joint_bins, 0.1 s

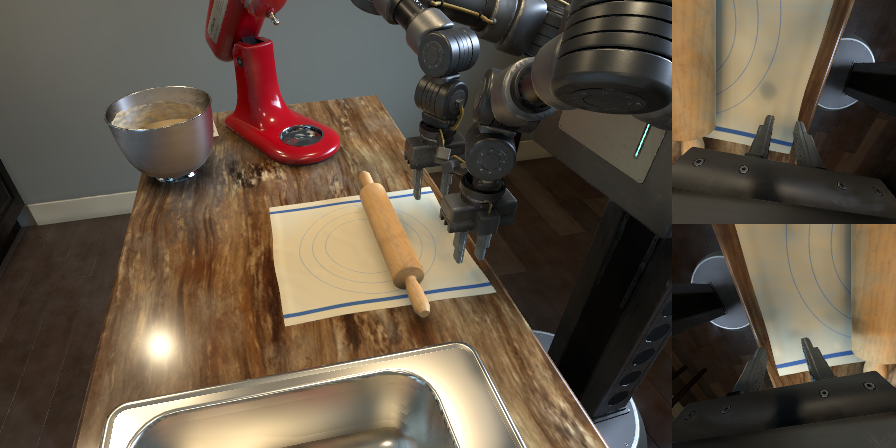R joints 110 21 -108 137 -69 5 119, 369 -151 36, 0 0 -100, 100 -10 0, 48. L joints 119 2 -118 123 -53 10 112, 387 47 36, 0 0 -100, -100 9 0, 28. Torso joints 714. Base. Camera 764 584 596, -19 -76 -62, -96 27 -3

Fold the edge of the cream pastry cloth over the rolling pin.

126 128 127 128 128 126 128 65 126 127 126 128 129 126 128 65 127 128 128 128
